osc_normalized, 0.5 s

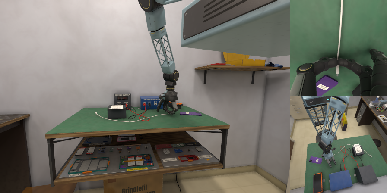R 732 -110 833, 13 -7 -99, 98 15 12, 0, tips 0 -14 158, 30 101 174, 0 7 160, -30 100 174. Camera -81 423 1076, 92 -38 -12, -38 -92 1

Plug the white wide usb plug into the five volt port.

[-0.036, -0.412, 0.197, -0.073, -0.251, -0.101, 1.00, 0.000, -0.021, 0.010, 0.000, -0.022, 0.009, 0.000, 0.033, 0.022, 0.000, -0.009, 0.007]
